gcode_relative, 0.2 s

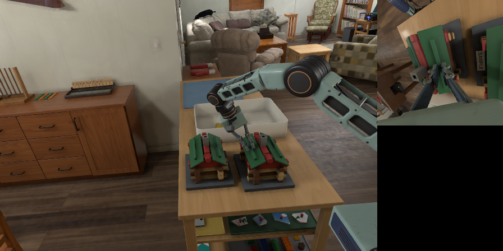R 495 306 151, 1 -45 -89, -1 89 -45, 11. Base. Camera -383 530 764, 87 3 -49, -2 -100 -9

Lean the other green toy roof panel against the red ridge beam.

G91 G1 X0.3 Y0.1 Z0.0 A-0.1 B0.0 C0.0 S21.3
